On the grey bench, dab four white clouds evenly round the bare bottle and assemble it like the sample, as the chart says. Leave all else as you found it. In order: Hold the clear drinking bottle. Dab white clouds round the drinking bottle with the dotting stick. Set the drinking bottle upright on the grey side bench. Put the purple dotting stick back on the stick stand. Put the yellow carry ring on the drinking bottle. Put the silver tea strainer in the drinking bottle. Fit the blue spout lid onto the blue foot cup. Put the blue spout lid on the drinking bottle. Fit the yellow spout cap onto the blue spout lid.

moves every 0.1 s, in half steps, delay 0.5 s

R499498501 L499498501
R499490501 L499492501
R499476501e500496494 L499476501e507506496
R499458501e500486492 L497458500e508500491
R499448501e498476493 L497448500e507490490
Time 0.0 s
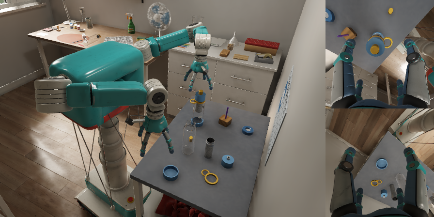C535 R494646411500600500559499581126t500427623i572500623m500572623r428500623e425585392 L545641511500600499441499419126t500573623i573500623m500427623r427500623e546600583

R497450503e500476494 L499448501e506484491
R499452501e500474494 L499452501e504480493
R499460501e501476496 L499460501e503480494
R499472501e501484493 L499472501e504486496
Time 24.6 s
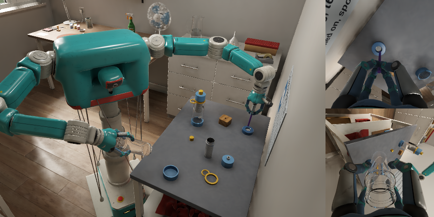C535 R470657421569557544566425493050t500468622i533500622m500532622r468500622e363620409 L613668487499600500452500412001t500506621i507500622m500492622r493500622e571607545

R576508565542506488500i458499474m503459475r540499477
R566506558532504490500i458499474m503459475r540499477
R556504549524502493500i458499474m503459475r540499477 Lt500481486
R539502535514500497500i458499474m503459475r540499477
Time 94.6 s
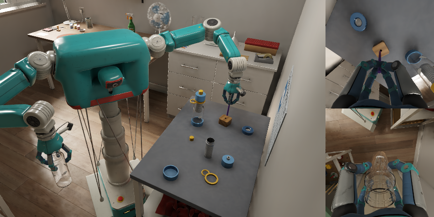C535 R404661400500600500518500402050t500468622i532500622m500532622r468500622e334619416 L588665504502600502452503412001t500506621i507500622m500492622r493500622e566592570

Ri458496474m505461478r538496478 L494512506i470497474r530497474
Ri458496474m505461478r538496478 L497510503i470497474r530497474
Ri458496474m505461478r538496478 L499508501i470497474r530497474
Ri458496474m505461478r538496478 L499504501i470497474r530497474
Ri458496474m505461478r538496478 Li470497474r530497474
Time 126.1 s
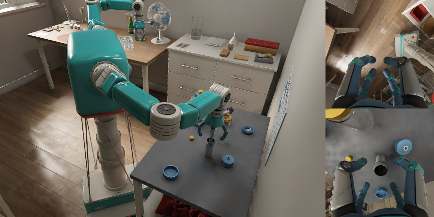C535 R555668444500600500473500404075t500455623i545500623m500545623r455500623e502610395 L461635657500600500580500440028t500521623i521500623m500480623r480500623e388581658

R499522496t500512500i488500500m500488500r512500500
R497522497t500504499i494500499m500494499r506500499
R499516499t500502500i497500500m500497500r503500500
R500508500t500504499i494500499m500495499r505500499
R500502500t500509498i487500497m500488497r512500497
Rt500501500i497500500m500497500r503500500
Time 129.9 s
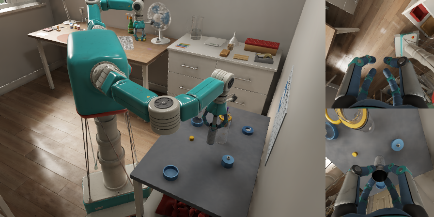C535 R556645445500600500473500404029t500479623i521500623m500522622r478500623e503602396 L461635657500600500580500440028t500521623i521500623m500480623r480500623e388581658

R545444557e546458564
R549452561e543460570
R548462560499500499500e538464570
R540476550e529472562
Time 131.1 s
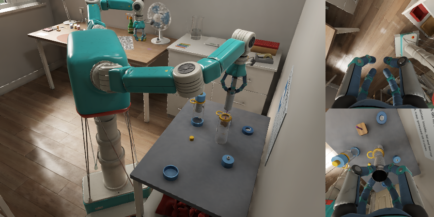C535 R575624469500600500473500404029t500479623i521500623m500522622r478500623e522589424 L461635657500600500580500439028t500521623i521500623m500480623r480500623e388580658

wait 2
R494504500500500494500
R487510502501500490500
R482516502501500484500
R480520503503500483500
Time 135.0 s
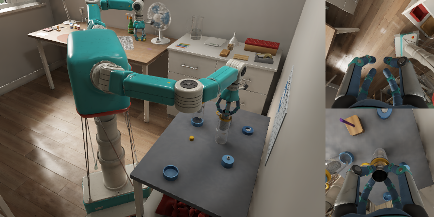C535 R575654470500600500473500404029t500479622i521500623m500522623r478500623e522602421 L461635657500600500580500440028t500521623i521500623m500480623r480500623e388580658

Rt500499500i501500500m500501500r499500500
Rt500498500i502500500m500502500r498500500
Rt500497500i504500500m500504500r496500500
Rt500496500i505500500m500504500r495500500
R499500499t500487500i515500500m500512500r488500500
Rt500480500i525500499m500519500r481500500
Rt500482500i519500500m500518500r483500500
Ri511500500
hold
Rm500502500
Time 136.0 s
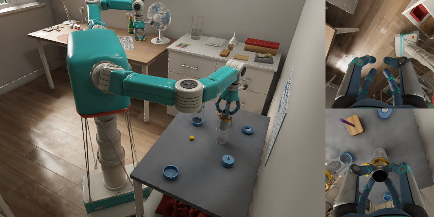C535 R575654470500600500473500404038t500475623i525500623m500526623r473500623e522603421 L461635657500600500580500440028t500521623i521500623m500480623r480500623e388580658

hold
hold
R500494500
R500484500
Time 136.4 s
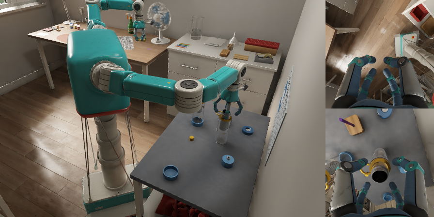C535 R575654470500600500473500404075t500455623i545500623m500544623r456500623e522603421 L461635657500600500580500440028t500521623i521500623m500480623r480500623e388580658

R499472499500498500500
R498462487500496500500
R498458473500494500500
R498466451500490500500
R498478428500484500500
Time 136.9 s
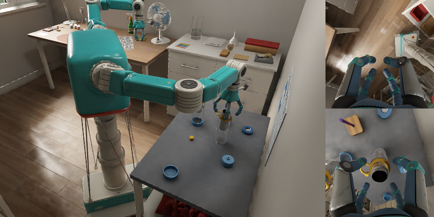C535 R575653470500600500473500404077t500454623i546500623m500545623r455500623e522602421 L461635657500600500580500440028t500521623i521500623m500480623r480500623e388580658

R499494410501478501500
R497506402501474501500
R496516410500472500500
R497522425500474500500
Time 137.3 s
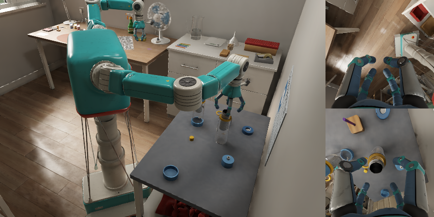C535 R575646465500600500477500403077t500454623i546500623m500545623r455500623e520599418 L461635657500600500580500440028t500521623i521500623m500480623r480500623e388580658

R499532441500476500500
R499542452500478500500
R497556463500478500500
R497568475500476500500
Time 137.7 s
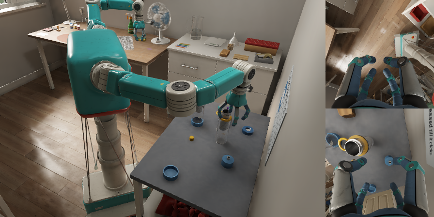C535 R574648443500600500498500400077t500454623i546500623m500545623r455500623e513598408 L461635657500600500580500440028t500521623i521500623m500480623r480500623e388580658

R498582487500476500500
R499590496500476500500
R499584499500480500500
R499570499500486500500
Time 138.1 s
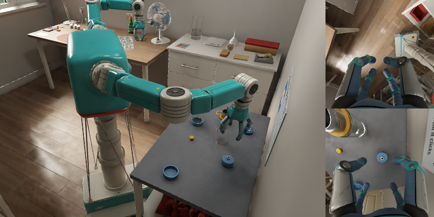C535 R574656435500600500513500401077t500454623i546500623m500545623r455500623e510601403 L461635657500600500580500440028t500521623i521500623m500480623r480500623e388580658

R497548500
R497526500500496497500
R497510500
R500500500500500500500
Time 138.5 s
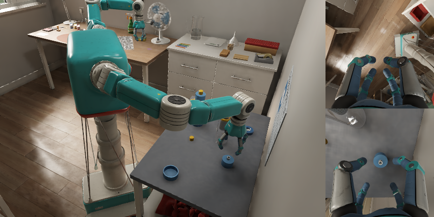C535 R575677433499600500531500405077t500454623i546500623m500545623r455500623e510609403 L461635657500600500580500440028t500521623i521500623m500480623r480500623e388580658

R500498500
hold
hold
hold
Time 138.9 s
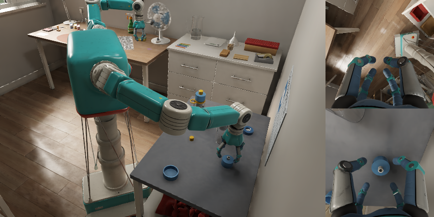C535 R574682433500600500534500406077t500454623i546500623m500545623r455500623e510612404 L461635657500600500580500440028t500521623i521500623m500480623r480500623e388580658

R500506497t500505500i495500500m500495500r505500500
R500518494
R499530496t500505500i495500500m500495500
R499536499t500503500i495500500m500495500r505500500
R499534499t500507499i490500499m500490499r510500499
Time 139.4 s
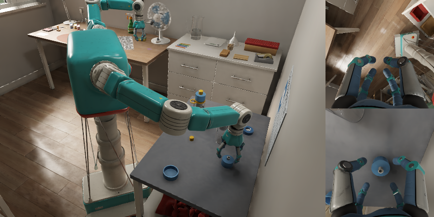C535 R574683433500600500533500406077t500455623i546500623m500545623r455500623e511612404 L461635657500600500580500440028t500521623i521500623m500480623r480500623e388580658

R499528499t500501500i499500500m500499500r501500500
R499518499t500499500m500502500
R499510501r496500501
hold
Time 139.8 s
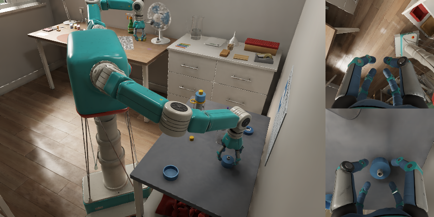C535 R575689432500600500533500406066t500460623i540500623m500540623r460500623e511615405 L461635657500600500580500440028t500521623i521500623m500480623r480500623e388580658

hold
hold
Rt500505500i495500500m500495500r505500500
hold
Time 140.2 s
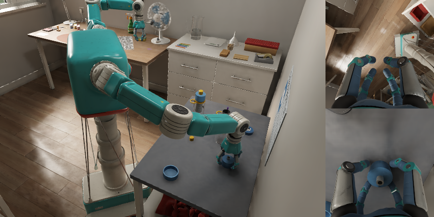C535 R575694432500600500533500406064t500461623i539500623m500539623r461500623e512618406 L461635657500600500580500440028t500521623i521500623m500480623r480500623e388580658

Ri495500500r505500500
Rt500504500i495500500m500495500r506500500
Rt500504500i495500500m500495500r506500500
Rt500504500i495500500m500495500r506500500
Rt500504500i495500500m500495500r506500500
Rt500504500i501500500m500501500r501500499
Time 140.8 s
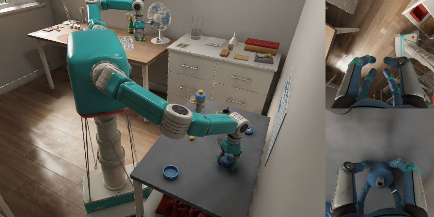C535 R575694432500600500533500406057t500465623i535500623m500536623r464500623e512618406 L461635657500600500580500440028t500521623i521500623m500480623r480500623e388580658

Rt500513496i481500493m500481493r520500492
Rt500525488i463500480m500463480r537500479
Rt500534479i453500466m500453466r546500465
Rm500455467
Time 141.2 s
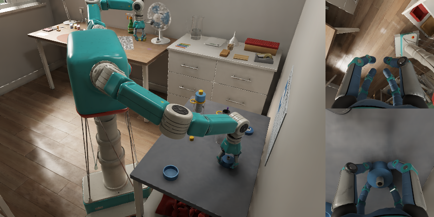C535 R575693432500600500533500406048t500469623i531500624m500531623r470500624e512618406 L461635657500600500580500440028t500521623i521500623m500480623r480500623e388580658

Rt500532480i455500467r545500466
hold
hold
R499488499
R499472499500498500500
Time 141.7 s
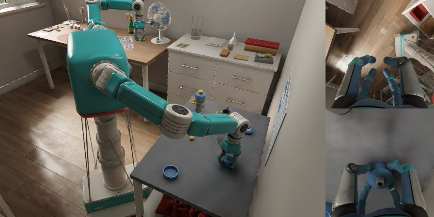C535 R575694432500600500533500406043t500472622i529500622m500529622r472500622e512618406 L461635657500600500580500440028t500521623i521500623m500480623r480500623e388580658

R500448500500488500500e500468494
R500428500500474500500
R500408500500458500500
R500400500500444500500
R500398500500436500500
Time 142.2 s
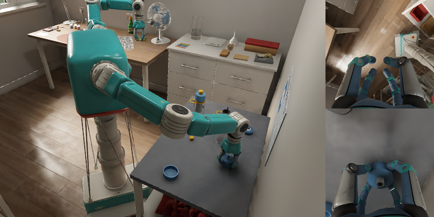C535 R575690432500600500535500406043t500472622i529500622m500529622r472500622e511617405 L461635657500600500580500440028t500521623i521500623m500480623r480500623e388580658

R500404500501434501500
R500414503501434501500
R502422507500436500500
R502430518500438500500
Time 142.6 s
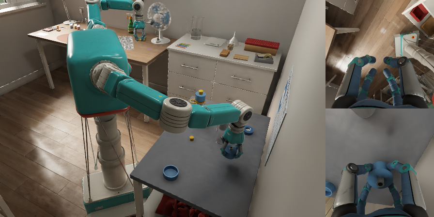C535 R575674432500600500559500419043t500472622i529500622m500529622r472500622e510607403 L461635657500600500580500440028t500521623i521500623m500480623r480500623e388580658

R503438531500442500500
R505450541500446500500
R506460548500448500500
R507470559500446500500i455501467r545501467
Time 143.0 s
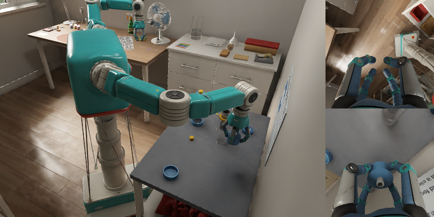C535 R575655433500600500590500456043t500472622i529500622m500529622r472500622e510601403 L461635657500600500580500440028t500521623i521500623m500480623r480500623e388580658

R507478571500444500500
R508484580500444500500
R510488588500446500500
R508490580500458500500
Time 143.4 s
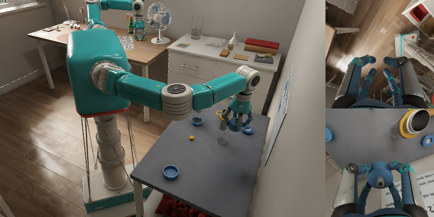C535 R576644441500600500600500497043t500472622i529500622m500529622r472500622e513598407 L461635657500600500580500440028t500521623i521500623m500480623r480500623e388580658

R507492565500472500500
R503492542500484500500
R500494525500492500500i455501466r545501467
R499496510i455501466r545501467
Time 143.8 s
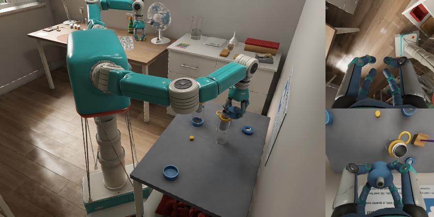C535 R578641458500600500593500537043t500472622i529500622m500529622r472500622e520598417 L461635657500600500580500440028t500521623i521500623m500480623r480500623e388580658

Ri455501467r545501468
Ri455501467r545501468
Ri455501467r545501468
Ri455501467r545502468
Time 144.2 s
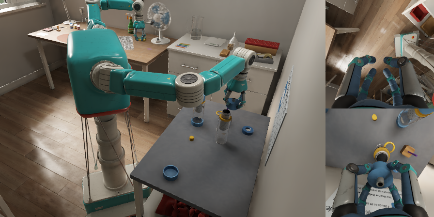C535 R579640469500600500586500551043t500472622i529500622m500529622r472500622e523598424 L461635657500600500580500440028t500521623i521500623m500480623r480500623e388580658

Ri455502467r545502468
Ri455502467r545502468
Ri455502467r545502468
R497498500501500499500i455502467r545502468
R493504502501500493500i455502467r545502468
R487510502501500487500i455502467r545502468
R479518502503500480500i455502467r545502468
R473522502502500475500i455502467r545502468
R475522503502500477500i455502467r545502468
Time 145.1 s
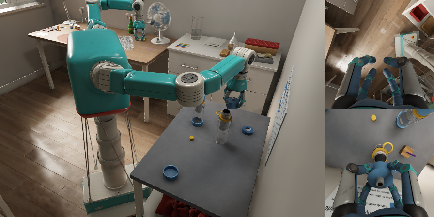C535 R579640469500600500586500550043t500472622i529500622m500529622r472500622e523598424 L461635657500600500580500440028t500521623i521500623m500480623r480500623e388580658

R480520503503498483500i455502467r545502468
R487520502501498490500i455502467r545502468
R494522500501500496500i455502467r545502468
R497518500i455502467r545502468
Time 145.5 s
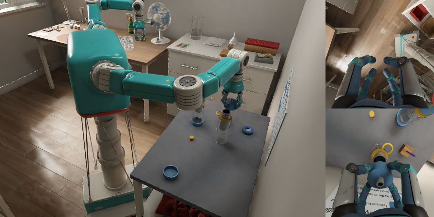C535 R576644469511599501586490550043t500472622i529500622m500529622r472500622e519600416 L461635657500600500580500440028t500521623i521500623m500480623r480500623e388580659

R499510499i455502467r545502468
R501502501i455502467r545502468
R504500501i455502467r545502468
R507500501499500504500i455502467m501455467r545502468
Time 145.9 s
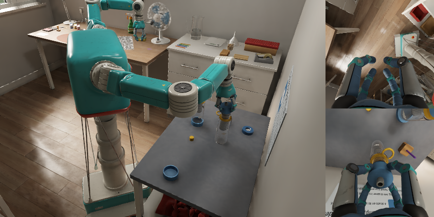C535 R573648470523597502584480551043t500472622i529500622m500529622r472500622e517601412 L461635657500600500580500440028t500521623i521500623m500480623r480500623e388580659

R508500500499500510500i455502467m501455467r545502468
R507500501499500516500i455502467m501455467r545502468
R506502500499500518500i455502467m501455467r545502468
R504502499498500523500i455502467m501455467r545503468
